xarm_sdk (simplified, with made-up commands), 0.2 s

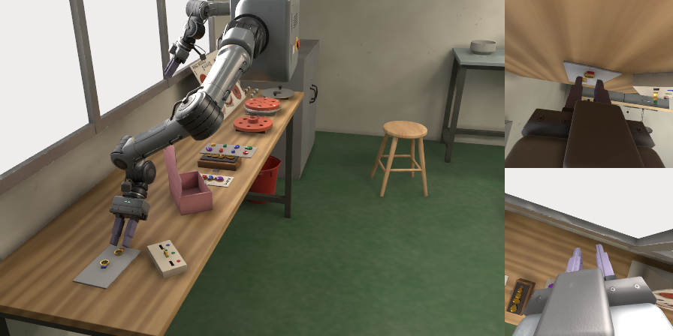R 458 -251 293, 55 10 -83, 38 -91 15, 28. L 315 616 35, 6 74 -67, -100 8 0, 25. Base. Camera -247 1640 767, 17 -89 -42, -98 -18 -1
right.set_servo_cartesian([458.1, -250.9, 292.6, 170.1, -32.7, 28.2])
right.set_gripper_position(250)
left.set_servo_cartesian([315.4, 616.4, 34.8, -179.9, 48.0, -94.6])
left.set_gripper_position(228)
base.move(0.0, 0.0, 0.0)

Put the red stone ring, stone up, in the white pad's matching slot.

right.set_servo_cartesian([457.9, -251.0, 292.3, 170.1, -32.7, 28.2])
left.set_servo_cartesian([315.9, 617.7, 27.2, -179.9, 48.0, -95.1])
base.move(-0.1, 0.0, 0.0)
